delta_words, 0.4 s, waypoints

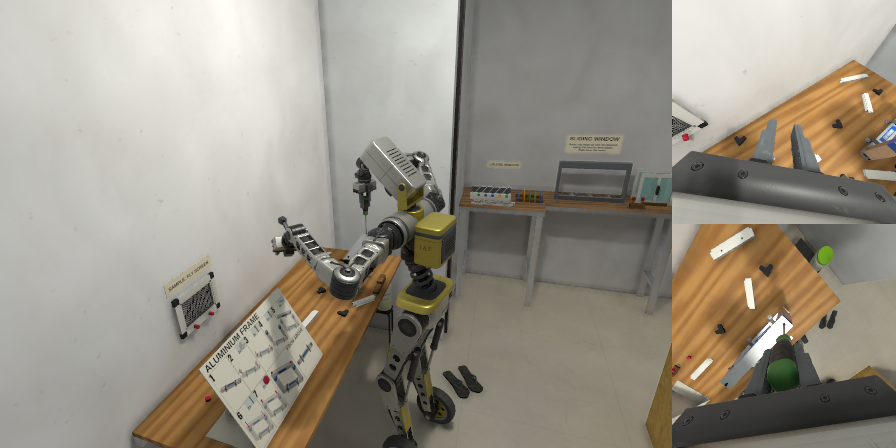R 101 691 1865, 0 100 0, 82 0 57, 28. L -263 701 1418, -42 64 64, 90 19 40, 22. Base. Camera 1061, -2 39 92, 100 6 0

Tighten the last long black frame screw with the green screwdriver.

R up 7 tipaway 0 close 28 L right 0 B500500500
